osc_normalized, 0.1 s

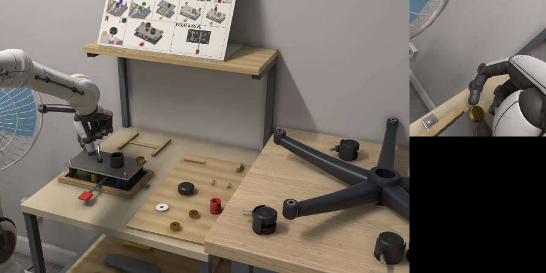R 604 144 57, 4 3 -100, 87 48 5, 8, tips 8 45 155, 41 85 157, 9 63 104, -14 57 93, -31 57 84. Base. Camera -494 -785 785, 81 39 -44, 43 -90 1

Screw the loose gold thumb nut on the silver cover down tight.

[0.000, 0.000, 0.000, 0.000, 0.000, 0.000, 1.00, 0.013, 0.019, -0.001, -0.014, -0.019, -0.004, 0.000, 0.000, 0.000, 0.000, 0.000, 0.000, 0.000, 0.000, 0.000, 0.000, 0.000, 0.000]
